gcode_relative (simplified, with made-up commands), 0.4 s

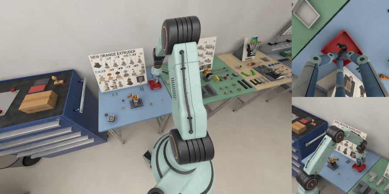R 449 -293 61, 0 0 -100, 7 100 0, 11, tips 0 -16 147, 11 6 147, -11 5 146. Base. Camera 28 164 678, 45 -36 -82, -63 -77 0

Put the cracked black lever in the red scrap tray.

G91 G1 X0.8 Y-1.6 Z-5.6 A0.1 B0.1 C1.3 S0.0
